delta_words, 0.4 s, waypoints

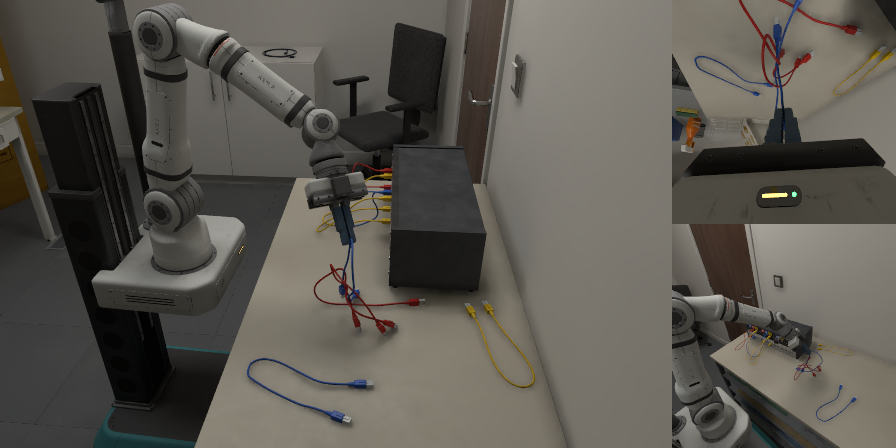R 16 546 868, 23 77 -60, 93 1 37, 2. Base. Camera 745, -1 51 86, 100 1 0

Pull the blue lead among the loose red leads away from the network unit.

R left 7 up 16 away 8 tipaway 0 close 2 B500500500
